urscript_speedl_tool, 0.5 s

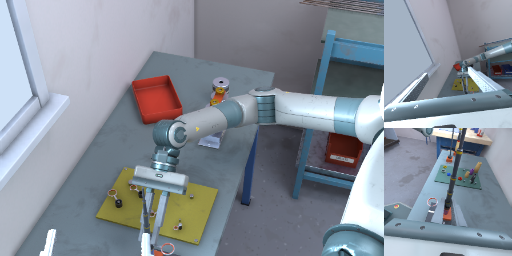R -106 984 690, -20 63 -75, -96 0 26, 19. L -140 618 425, -10 17 98, 98 17 7, 128. Base. Camera 1097, 0 67 74, 100 0 0

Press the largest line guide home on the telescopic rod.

speedl(in_tool([-0.067, 0.045, -0.101, -0.21, 0.02, 0.17]), a=5) # right
rq_move(136) # right
speedl(in_tool([0.001, 0.002, 0.000, 0.00, 0.00, 0.00]), a=5) # left
rq_move(0) # left
set_base([0.000, 0.000, 0.000])
